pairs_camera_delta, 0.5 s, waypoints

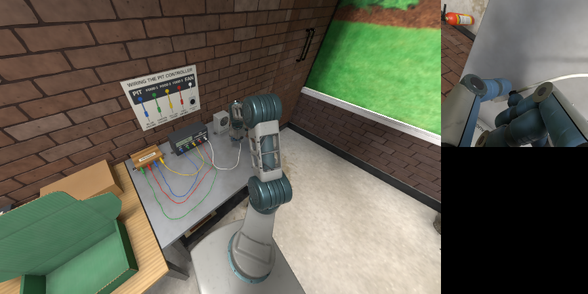R 116 -51 965, 14 42 89, -89 45 -7, 1, tips 0 -19 159, -16 0 125, 0 2 149, 23 0 96. Base. Camera 738, 0 -70 -72

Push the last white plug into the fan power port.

position x=-40 y=-57 z=+84 rotation rx=+7.9 ry=-17.4 rz=-17.8 grip=-1 thumb thumb_x=+0 thumb_y=+19 thumb_z=-10 index index_x=-3 index_y=+0 index_z=-4 middle middle_x=+0 middle_y=-17 middle_z=-14 ring ring_x=+1 ring_y=+0 ring_z=+3 | base forward=+0 left=+0 turn_left=+0.0
